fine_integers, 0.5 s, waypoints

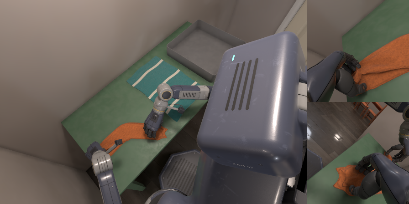R 317 -55 843, -1 6 -100, -3 100 6, 46, tips 15 16 124, 21 77 125, 4 77 125, -12 75 122, -28 77 109. L 494 183 844, 5 -1 -100, -99 15 -5, 44, tips 15 -17 124, 21 -75 126, 4 -76 125, -13 -76 122, -28 -78 109. Base. Camera 109 167 1707, 32 -36 -87, -84 -54 -8
31655,-5531,84330,443,-31357,-869,4554,1512,1620,12420,2095,7658,12524,441,7689,12537,-1233,7503,12176,-2761,7738,10938,49359,18337,84354,-20298,23527,-659,4370,1529,-1685,12409,2124,-7511,12581,373,-7601,12532,-1258,-7582,12150,-2787,-7807,10941,0,0,0

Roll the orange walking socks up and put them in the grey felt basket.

31748,-5780,84258,441,-31352,-858,4495,1502,1640,12438,2155,7708,12571,464,7689,12544,-1218,7642,12163,-2734,7852,10924,49434,18311,84249,-20300,23525,-661,4409,1497,-1752,12426,2101,-7643,12610,355,-7660,12540,-1251,-7675,12135,-2777,-7867,10934,-16,1,0
